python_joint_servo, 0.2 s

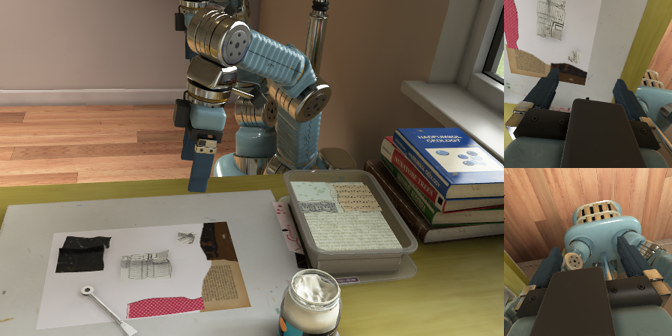R joints -46 23 20 64 -17 112 62, 307 57 881, 0 0 -100, 0 -100 0, 94. L joints 40 7 12 47 -16 107 -37, 364 548 864, 15 1 -99, 1 -100 -1, 94. Torso joints 185. Camera 459 1265 1295, -23 -83 -51, -97 22 8
right.servo_j([-0.810, 0.401, 0.344, 1.112, -0.294, 1.963, 1.083])
right.gripper.move(0.094)
left.servo_j([0.702, 0.128, 0.212, 0.819, -0.282, 1.871, -0.645])
left.gripper.move(0.094)
torso.move(0.185)

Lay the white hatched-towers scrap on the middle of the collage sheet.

left.servo_j([0.699, 0.132, 0.213, 0.809, -0.281, 1.888, -0.642])
